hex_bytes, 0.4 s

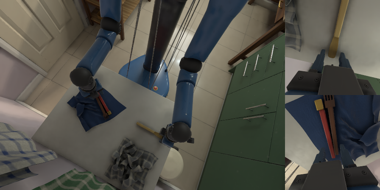R -194 695 213, 1 100 1, -85 1 -52, 45. L 175 720 -10, -5 99 -10, 45 11 89, 44. Base. Camera 1521, 8 95 30, 100 -8 0

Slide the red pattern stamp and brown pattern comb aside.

8077F291C7E880F8008588268156D5800800800885800800800
